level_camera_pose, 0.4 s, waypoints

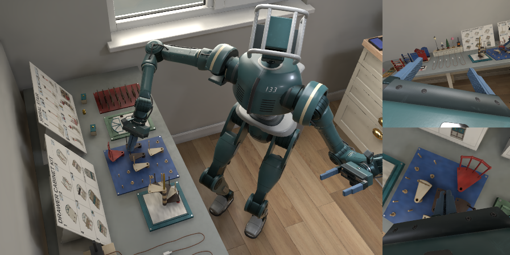R -223 1343 1137, -27 84 -47, -86 0 50, 2. L 547 1124 807, -91 7 -40, -34 41 84, 110. Base. Camera 1411, 3 73 69, 100 -4 0
R444836534473584453414500550002 L637781452409507460466541584110 B500500500

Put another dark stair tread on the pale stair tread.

R445815533473584453413500550000
